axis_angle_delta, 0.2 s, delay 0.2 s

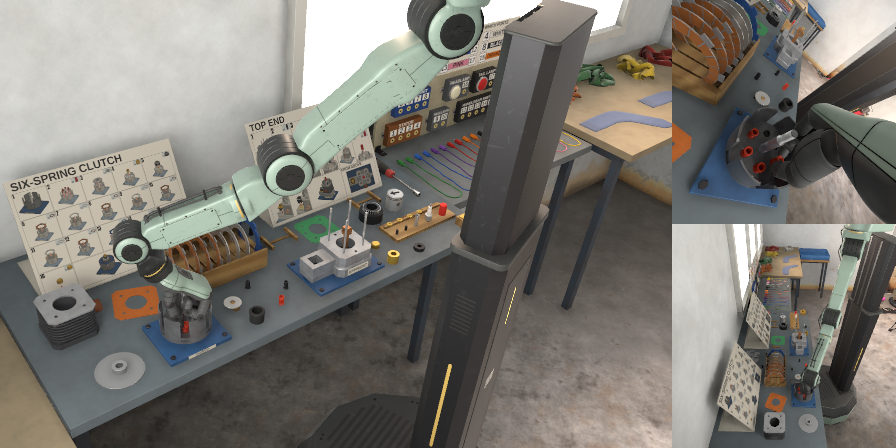R 417 371 71, -3 15 -99, -55 -83 -10, 1, tips 22 42 149, 22 70 149, 8 53 75, -13 51 67. Base. Camera -424 1201 1178, 41 -71 -58, -84 -54 8

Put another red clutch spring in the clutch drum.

position: 0.0 0.0 0.5; rotation: 0.25 -0.93 -0.28 0.2; gripper: 0.0; thumb: 0.0 1.0 -0.3; index: 0.1 -0.9 -0.3; middle: 0.0 0.0 0.0; ring: 0.0 0.0 0.0
base: 0.0 0.0 0.0
